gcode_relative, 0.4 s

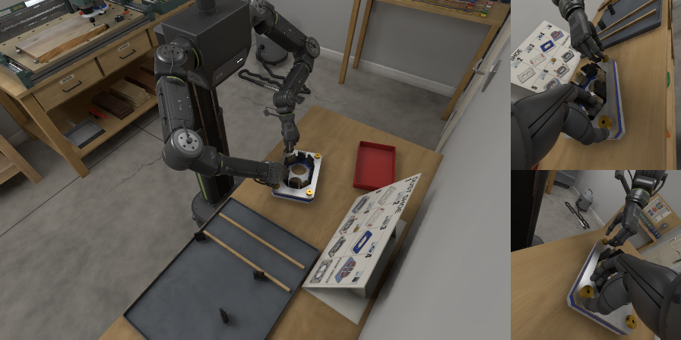R 428 -146 921, 0 -2 -100, -26 97 -2, 30, tips 12 18 104, 20 60 105, 5 61 105, -8 34 52, -18 33 46. L 361 34 920, 1 1 -100, -76 65 0, 31, tips 13 -18 104, 20 -61 105, 5 -61 105, -9 -34 50, -18 -34 46. Base. Camera 823 -736 1873, -41 48 -78, 80 59 -5

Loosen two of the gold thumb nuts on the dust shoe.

T1 G91 G1 X-0.2 Y1.2 Z2.8 A0.4 B0.3 C-27.4 S30.8
T1 M100 (ring) 0.1 0.0 1.1
T1 M100 (little) -0.8 1.1 1.1
T2 G91 G1 X-0.5 Y-0.1 Z3.6 A0.1 B0.1 C-27.9 S31.5
T2 M100 (ring) -0.7 -0.9 2.6
T2 M100 (little) -0.4 -0.3 -0.1
